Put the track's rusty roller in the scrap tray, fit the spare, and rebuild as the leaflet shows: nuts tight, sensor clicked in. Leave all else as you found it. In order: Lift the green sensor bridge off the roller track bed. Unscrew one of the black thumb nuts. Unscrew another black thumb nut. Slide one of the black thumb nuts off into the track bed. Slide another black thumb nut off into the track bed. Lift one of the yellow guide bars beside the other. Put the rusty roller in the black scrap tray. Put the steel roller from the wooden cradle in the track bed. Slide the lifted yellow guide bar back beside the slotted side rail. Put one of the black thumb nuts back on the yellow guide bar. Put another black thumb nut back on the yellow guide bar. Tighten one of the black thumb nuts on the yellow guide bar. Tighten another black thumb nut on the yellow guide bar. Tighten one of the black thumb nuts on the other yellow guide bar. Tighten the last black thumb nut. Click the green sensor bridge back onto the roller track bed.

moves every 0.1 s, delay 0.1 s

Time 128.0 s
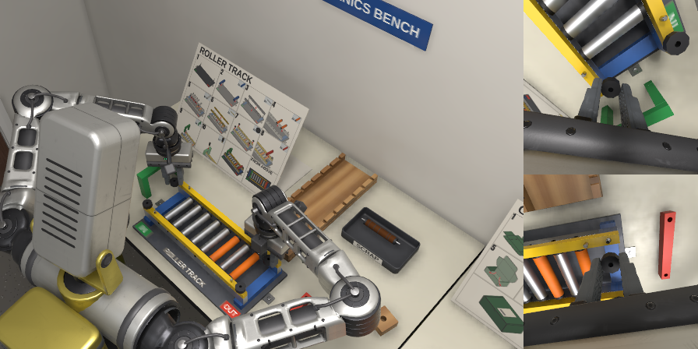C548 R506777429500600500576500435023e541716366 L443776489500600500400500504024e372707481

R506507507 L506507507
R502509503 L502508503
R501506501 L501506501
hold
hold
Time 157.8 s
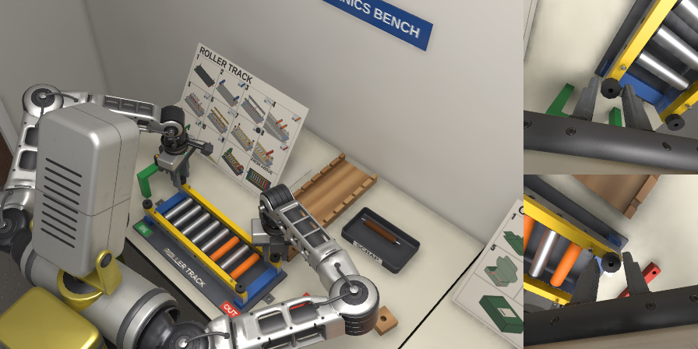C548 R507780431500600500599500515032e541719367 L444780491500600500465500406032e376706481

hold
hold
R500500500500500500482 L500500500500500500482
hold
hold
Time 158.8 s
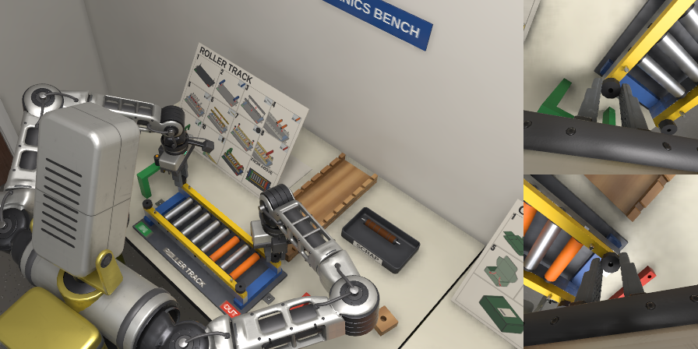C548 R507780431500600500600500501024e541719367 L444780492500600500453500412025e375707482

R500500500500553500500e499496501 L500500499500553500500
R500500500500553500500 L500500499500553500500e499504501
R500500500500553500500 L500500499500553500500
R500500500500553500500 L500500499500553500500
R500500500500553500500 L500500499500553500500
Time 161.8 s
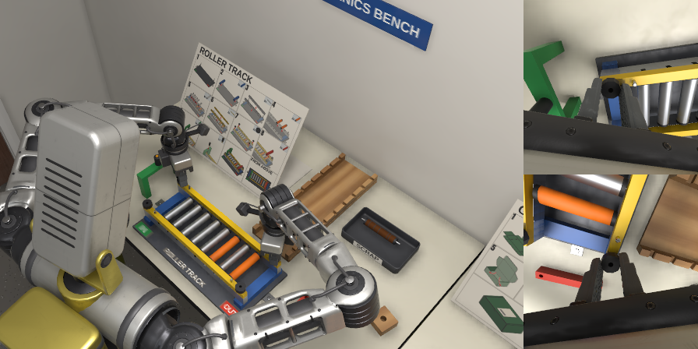C548 R507780431500600500523500597023e540712368 L444781492500600500542500409025e373718484

R500500500500502500515 L500500500500502500514
R500500500500502500509 L500500500500502500507
hold
hold
R500498500 L500499500
R499492499 L499493499
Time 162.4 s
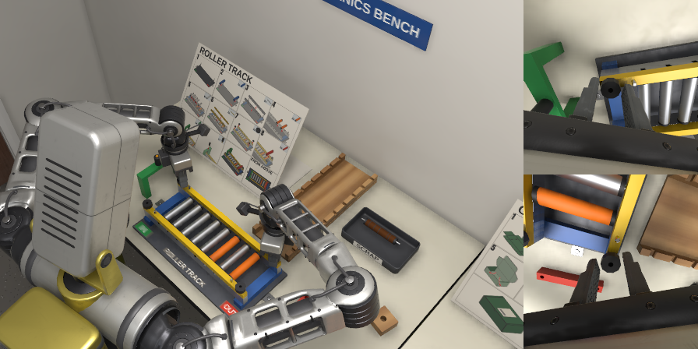C548 R507780431500600500525500597032e540712367 L444781491500600500540500408032e373718484

R497486497500497500500 L498487497500498500500
R490487490500485500500 L491488491500488500500
R483493483500471500500 L483492484500477500500e482490497
R476497476500460500500 L475496475500467500500e475492496
R472499471500453500500 L470498469500460500500
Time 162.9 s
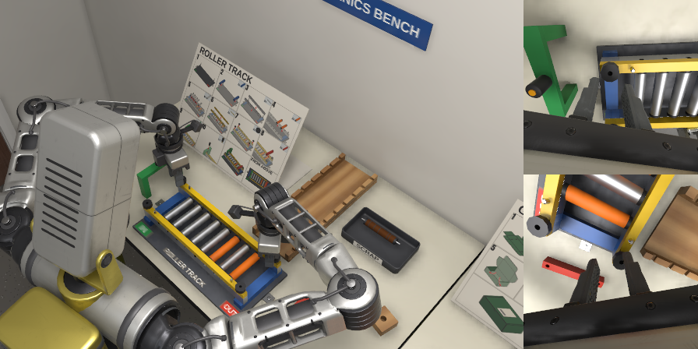C548 R502775425500600500495500600032e540710364 L439776486501600500561500421032e365714482

R470500470500452500500 L468500468499458500500
R472501472500454500500e500499497 L471501471499461500500
R478504478499464500500 L479505479500471501500
R485507485499476500500 L487509487500482501500
R493511493500488500500 L494512493499491500500
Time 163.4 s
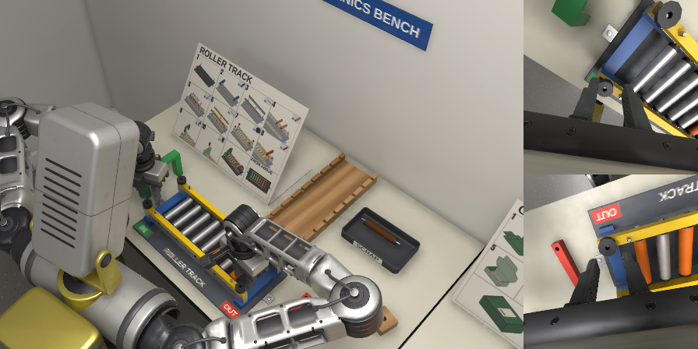C548 R488776411500600500425500567032e540711363 L425777471500600501597500474032e354715480

R498513498 L498511498
R500509500 L500507500
R500503500500501501482 L500503500500500500482
hold
R500500500500500500500
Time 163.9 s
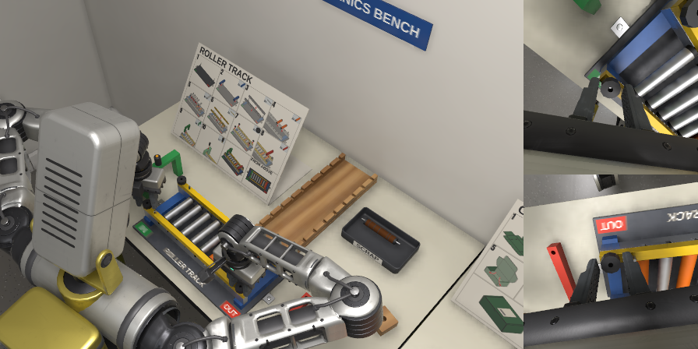C548 R487780410500600500421500562025e541713363 L424781470500600500598500479024e353717480

hold
R500500500500503500500 L500499500500503500500
R500500500500517500500 L500499500500517500500
R500500500500532500500 L500499500500533500500
R500500500500539500500e499496501 L501500500500539500500e501498500
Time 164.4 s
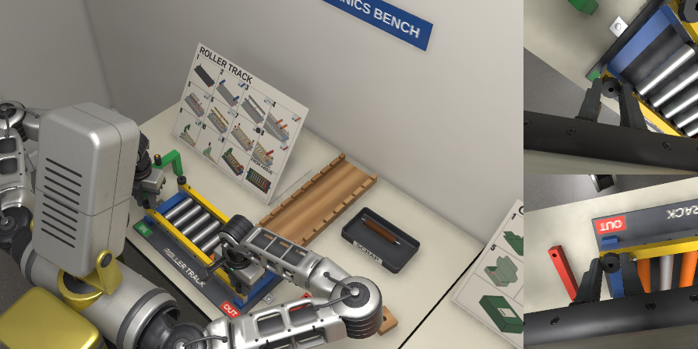C548 R487780410500600500428500570025e541713363 L424781470500600500595500469024e353717480

R500500500500541500500 L501500500500540500500
R500500500500542500500 L501500500500541500500
R500500500500542500500 L501500500500542500500
R500500500500542500500e499495500 L501500500500542500500
R500500500500539501500 L501500500500539500500e500499500
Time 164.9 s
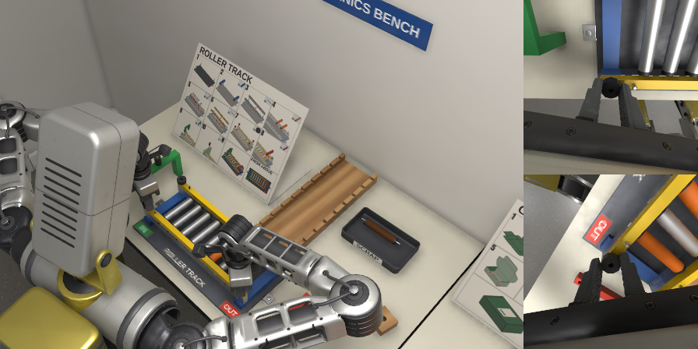C548 R487780410500600500502500600025e540711363 L424781471500600500543500410023e353717480

R500500500500524501500 L501500499500526500500
R501500499499509500500
hold
hold
R501500499500501500515 L500500499500503500515
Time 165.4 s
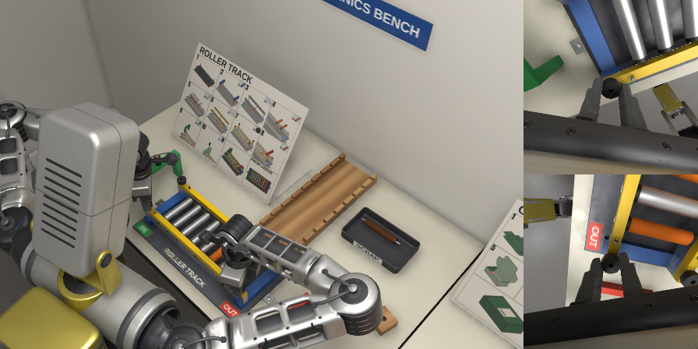C548 R487780410500600500530500595023e540711363 L424781471500600500516500401023e353717480

R501500499500501500509 L500500499500503500509
hold
L500500501
R500496501 L500495501
R500489500 L500488500
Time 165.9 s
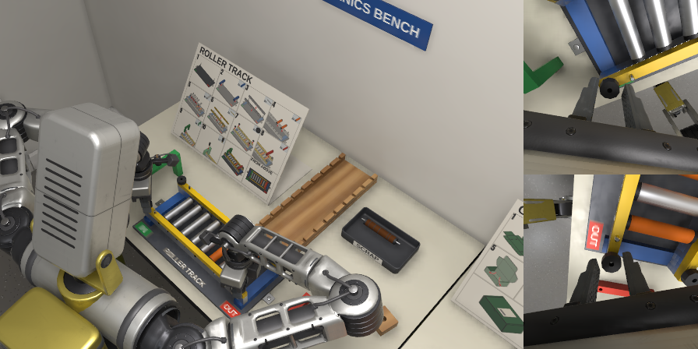C548 R487780410500600500531500595032e540711363 L424781470500600500513500401032e353717480

R504486499500496500506 L500479501
R511488497500488500500 L500470503
R521493494500477500500 L501472513500494500514
R530501491500466500500 L503484528500484500500
R536506489500459500500 L504495541500476500500e502496500
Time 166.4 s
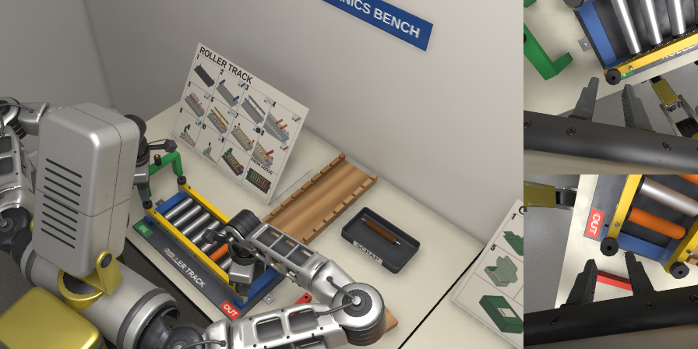C548 R494775408500600500506500600038e542712352 L425768475500600500520500402046e353713479

R539508489500456500500 L505500548500472500500
R537509489500457499500 L505501550500472500500
R533510490500459499500e498508474 L504503548500474500500
R526515492500468499500 L503502539501479500500
R516522496500483500500 L503501526501486500500
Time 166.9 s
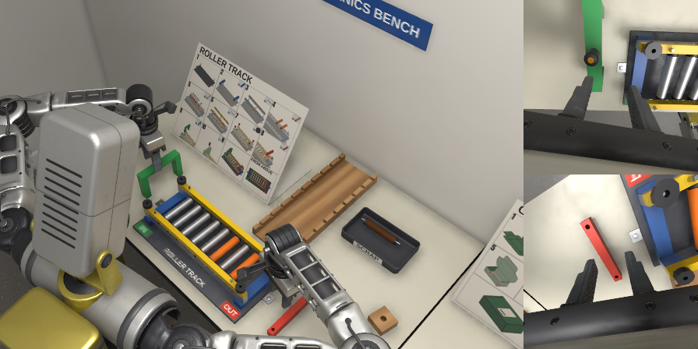C548 R512779403500600500439500580038e542718338 L426768498500600499561499421046e356713480

R507524498500494500500 L502501515501492500500
R502520499
R500512500
hold
hold
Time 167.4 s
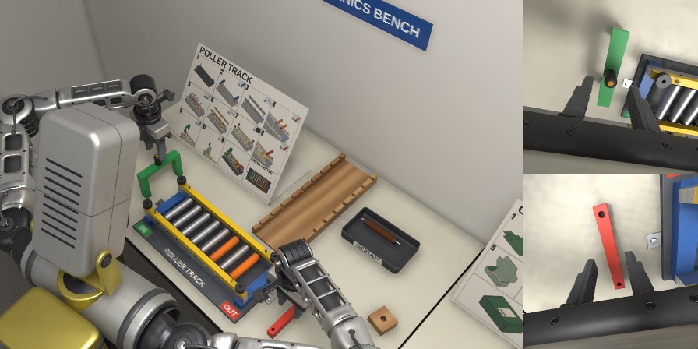C548 R516790402500600500428500569038e543721336 L427768505500600500572500430046e359713481

hold
R500506500 L500508501
R500512501 L501517501
R500517501 L501525501500499500500
R500519501 L500529500
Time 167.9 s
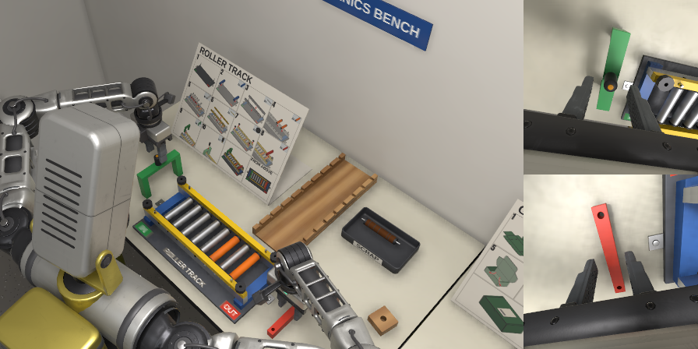C548 R516792402500600500428500569038e543722337 L427772506500600500572500430046e359715481

R500517500 L499525500
R500512500 L500516500
R500506500 L501507500
L500503500
hold
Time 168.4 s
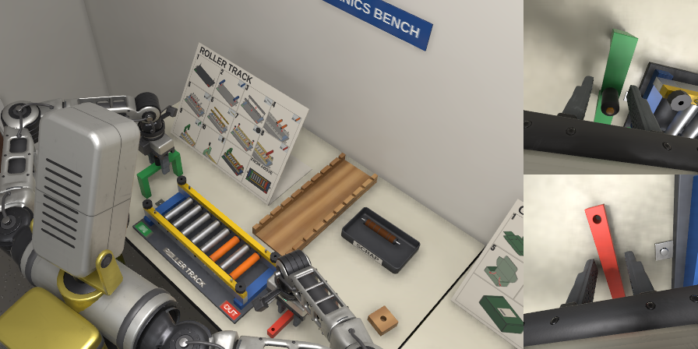C548 R516800402500600500428500569038e543725338 L427783506500600500572500431046e360719482

hold
R500500500500500500471 L500499500500500500473
hold
hold
L500500500500500500494
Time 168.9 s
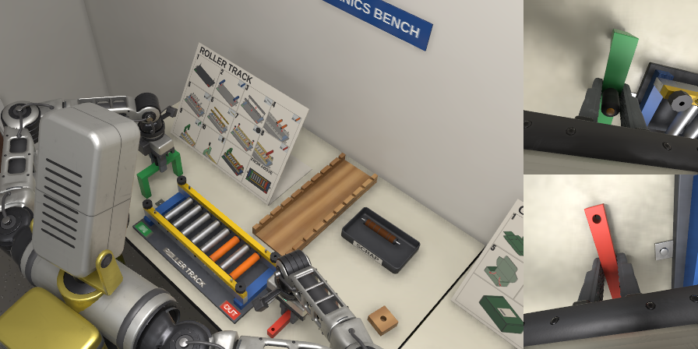C548 R516800402500600500428500569017e543725338 L427783506500600500572500431023e360719482

hold
L500500500500500500494
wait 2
R500493500 L500491500
R500484500 L500481500
R500473500 L500466500e500485498
R500464500 L500456500e500481497
R499458500 L502453497e503480497
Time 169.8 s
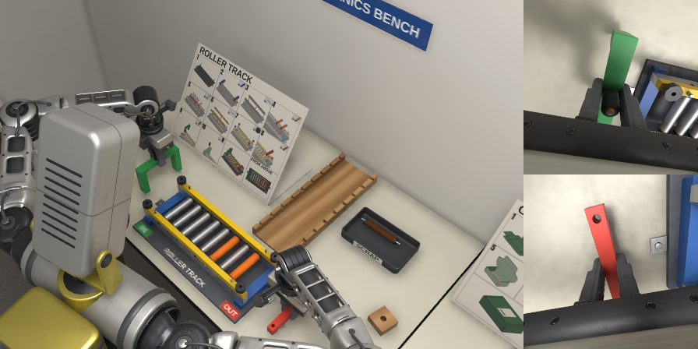C548 R516791402500600500428500569017e543721336 L427772506500600500572500431023e359713481

R498458501 L503459492
R491468508 L509472479
R483480517e501483526 L515486464
R475489526 L519494455
R469494531 L520497452
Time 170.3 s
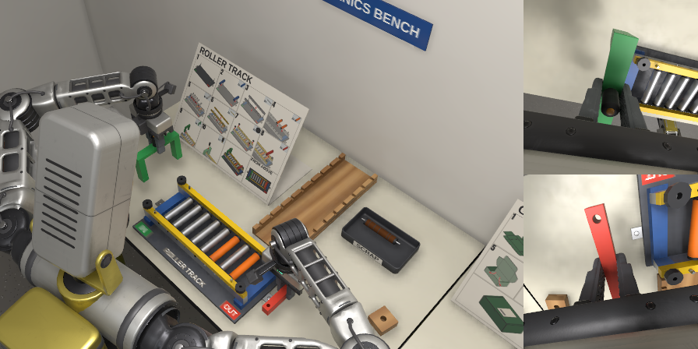C548 R511774407500600500428500569017e542713345 L432756494500600501572501431023e362707480

R466497533 L518499456
R467498533 L515502463
R471501528 L509508478e508497500
R478505522 L504513491
R487509513 L501509498
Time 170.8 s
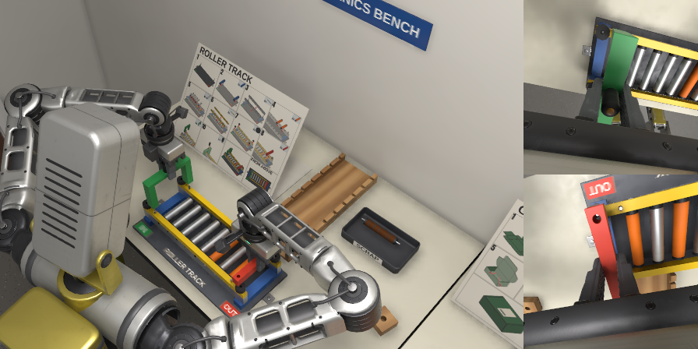C548 R495773422500600500428500569017e539710366 L440758476500600501572501431023e368705480

R495511504
R500508500
hold
hold
hold
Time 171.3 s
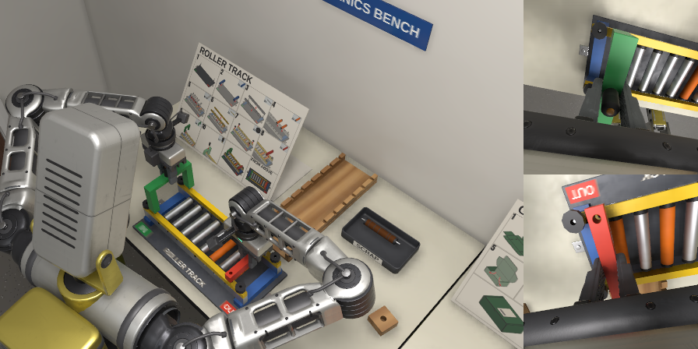C548 R492777426500600500428500569017e538711371 L440760476500600500572500431023e368706481

R500502499
R500505500
R500507500
R500507500 L500500500
R500507500 L500503500
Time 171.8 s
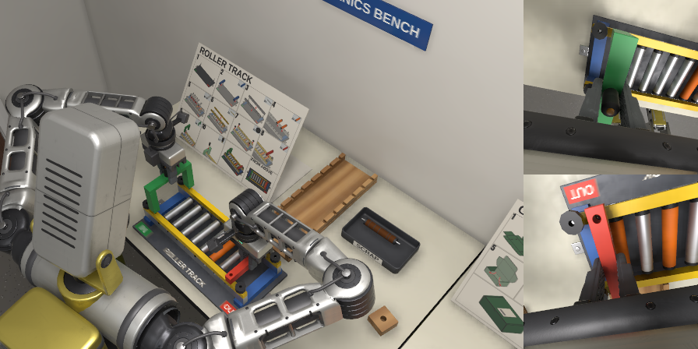C548 R492780426500600500428500569017e538713372 L440760476500600500572500431023e368706481

R500506500 L500505500
L500506500
L500507500
L500507500
L500506500
